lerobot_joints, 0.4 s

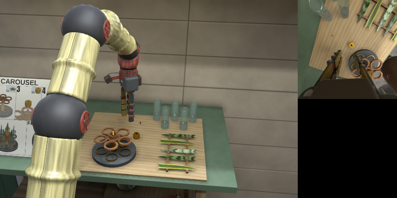R joints 29 33 8 82 0 59 57, 621 -320 977, -1 1 -100, -100 -7 1, 40. Torso joints 177. Camera -454 -66 1665, 83 -26 -49, -29 -96 1
{"j1.pos": 28.6, "j2.pos": 32.6, "j3.pos": 7.7, "j4.pos": 81.5, "j5.pos": 0.4, "j6.pos": 58.7, "j7.pos": 57.4, "grip.pos": 30, "t1.pos": 177.2}

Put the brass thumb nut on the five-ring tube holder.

{"j1.pos": 28.7, "j2.pos": 32.3, "j3.pos": 8.4, "j4.pos": 81.4, "j5.pos": 0.3, "j6.pos": 58.4, "j7.pos": 104.0, "grip.pos": 30, "t1.pos": 177.2}
